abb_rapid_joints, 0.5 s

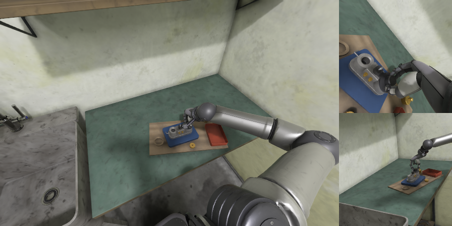R joints 123 95 43 121 -127 -53 50, 443 -337 95, 0 0 -100, 98 -18 0, 24, tips 13 20 104, 20 56 105, 5 57 106, -8 34 56. Torso joints 775. Base. Head -30 48. Camera 118 -42 646, 58 -33 -74, -50 -87 0
MoveAbsJ [123.1,94.6,43.5,120.5,-126.9,-52.6,49.8], vmax, fine, tool0;
g_MoveTo 24.1;
Set_thumb [12.6,19.9,104.3];
Set_index [20.2,56.2,105.3];
Set_middle [5.1,57.0,105.5];
Set_ring [-8.1,33.7,55.6];
Set_torso [774.7];
Set_base [0.0,0.0,0.0];
Set_head [-30.0,48.1];

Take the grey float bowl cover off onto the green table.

MoveAbsJ [126.5,93.6,47.7,118.8,-119.7,-57.5,44.7], vmax, fine, tool0;
g_MoveTo 6.3;
Set_thumb [13.7,33.4,101.1];
Set_index [19.0,50.1,103.4];
Set_middle [5.1,49.7,103.3];
Set_ring [-8.2,33.7,52.3];
Set_base [-0.1,-0.1,0.0];
Set_head [-29.9,48.1];
